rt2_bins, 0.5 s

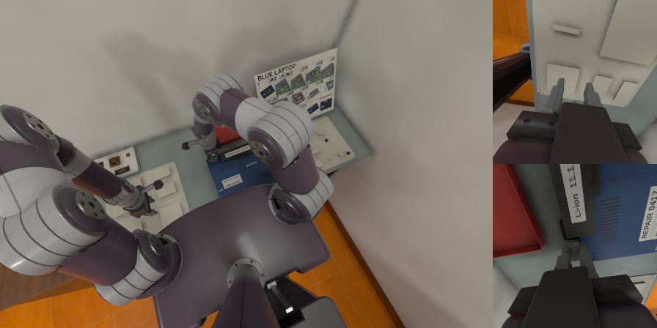R 413 -40 64, 0 0 -100, -100 0 0, 20. L 283 252 102, 0 0 -100, 100 0 0, 40. Base. Camera -3 -22 863, 37 -16 -91, -40 -92 0

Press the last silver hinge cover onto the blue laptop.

0 128 128 127 128 128 128 173 128 128 128 128 128 128 146 128 128 128
